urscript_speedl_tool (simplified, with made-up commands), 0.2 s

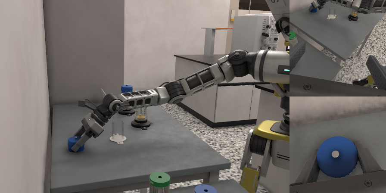R -253 432 941, -66 70 -26, -37 0 93, 58. L 416 174 685, -71 38 59, 66 7 75, 110. Camera 452, 1 25 97, 100 -2 0

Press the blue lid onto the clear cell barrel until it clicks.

right: speedl(in_tool([0.000, 0.000, 0.000, 0.00, 0.00, 0.00]), a=5)
right: rq_move(139)
left: speedl(in_tool([0.000, 0.000, 0.000, 0.00, 0.00, 0.00]), a=5)
left: rq_move(0)
